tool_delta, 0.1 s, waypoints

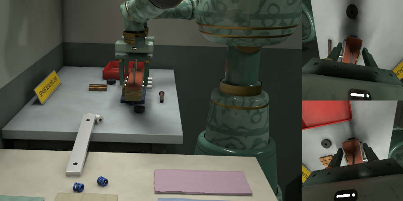R -40 344 1604, -1 100 0, 100 1 -1, 62. L -44 331 1382, 0 100 1, -100 0 2, 62. Base. Camera 1202, 1 27 96, 100 -3 0

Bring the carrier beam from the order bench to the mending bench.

R502500492500500500499 L520510480501500499499 B500500500
